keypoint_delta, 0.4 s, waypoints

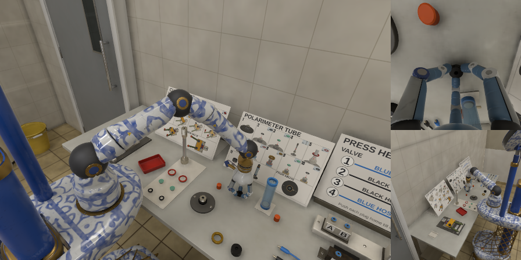R 217 811 687, 0 100 0, 98 0 22, 21, tips 0 -18 146, 17 10 146, -16 9 146. Base. Camera 1631, 1 57 82, 100 -2 0

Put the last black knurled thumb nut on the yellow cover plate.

R432458506561500506523491519t500513494i483490490m518490489 B500500500
